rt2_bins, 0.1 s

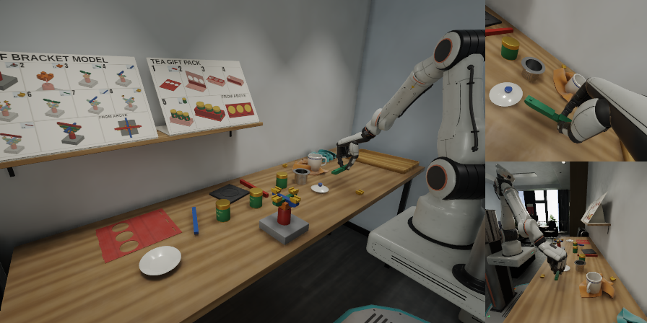R 554 -236 97, 1 0 -100, 100 4 1, 1, tips 21 49 176, 23 80 178, 9 63 90, -15 60 80, -31 60 72. Base. Camera -115 841 536, 79 -52 -34, -55 -83 -1

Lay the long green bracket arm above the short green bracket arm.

0 124 145 135 128 127 127 255 128 128 128 128 128 128 128 128 128 128 128 128 128 128 128 128 128 128
